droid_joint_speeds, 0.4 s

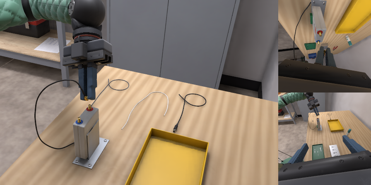R joints 65 53 -34 126 -73 65 -21, 618 -123 296, 19 87 -46, 97 -11 21, 110. L joints 77 79 -62 123 115 -63 123, 641 317 171, 26 -66 -71, 93 -2 36, 8. Torso joints 462. Camera 877 -197 553, -18 81 -55, 97 25 6

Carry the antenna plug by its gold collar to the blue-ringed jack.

[0.00, 0.00, 0.00, 0.00, 0.00, 0.00, 0.00, 0.00, -0.01, 0.08, -0.05, 0.14, -0.09, 0.12, 1.22, 1.00, 0.000]
